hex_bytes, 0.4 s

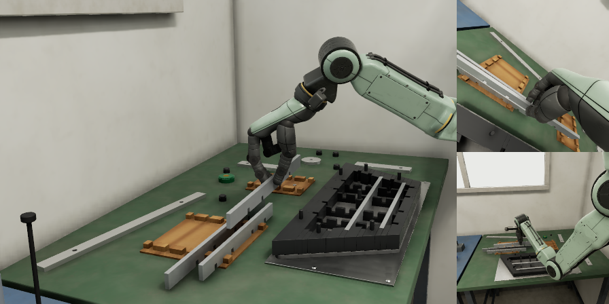R 76 313 1005, -1 100 1, -90 -1 43, 3, tips 19 45 148, 30 67 150, 8 67 149, -14 51 68. Base. Camera 417, -1 25 97, 100 4 0

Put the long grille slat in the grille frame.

42A46F80480E7D27FCFFF800800800800800800800800800800800800800800800
